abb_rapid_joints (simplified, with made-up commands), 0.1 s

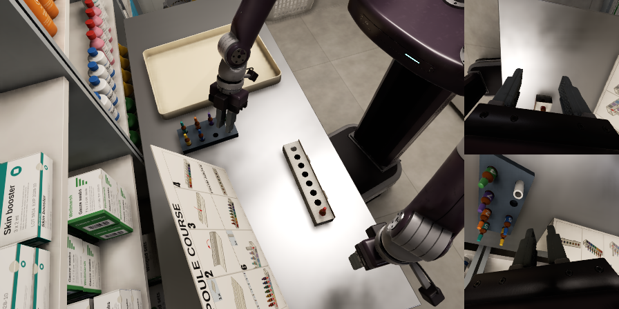R joints -7 52 17 70 19 23 -36, 619 -88 129, 31 16 -94, -46 89 0, 21. L joints 24 52 16 70 0 41 -128, 512 390 122, 0 1 -100, 97 -24 0, 62. Torso joints 797. Base. Camera 772 361 794, -16 -46 -87, -87 48 -9
T_ROB_R: MoveAbsJ [-7.4,52.4,17.0,69.6,18.8,22.5,-36.0], v10, fine, tool0;
T_ROB_R: g_MoveTo 21.0;
T_ROB_L: MoveAbsJ [24.0,51.7,16.1,70.5,-0.3,41.2,-127.7], v10, fine, tool0;
T_ROB_L: g_MoveTo 61.8;
Set_torso [796.8];
Set_base [0.0,0.0,0.0];

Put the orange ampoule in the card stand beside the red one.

T_ROB_R: MoveAbsJ [-1.5,55.6,15.5,64.6,19.9,27.0,-43.4], v300, fine, tool0;
T_ROB_L: MoveAbsJ [23.9,51.7,16.1,70.5,-0.4,41.3,-127.6], v10, fine, tool0;
Set_base [-0.1,-0.1,0.0];
